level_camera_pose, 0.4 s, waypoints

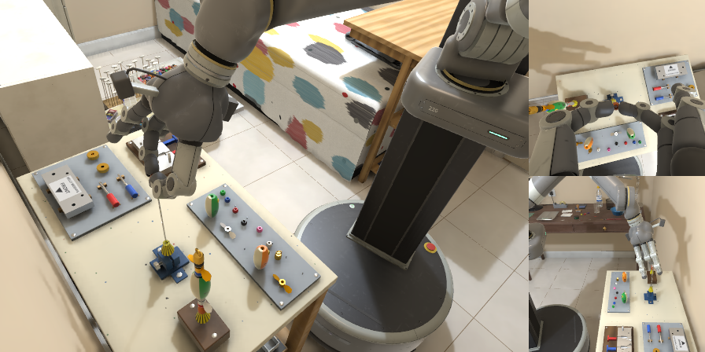R -127 391 369, -43 88 -19, -47 -4 88, 6, tips 0 -17 158, 30 99 175, 0 12 160, -30 108 170. Base. Camera 623, 6 71 70, 100 -9 0
R468598342457588481453496588006t500500500i500500500m500500500r500500500 B500500500

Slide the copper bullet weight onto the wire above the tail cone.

R468619342457588481453496588000t500505498m500493497
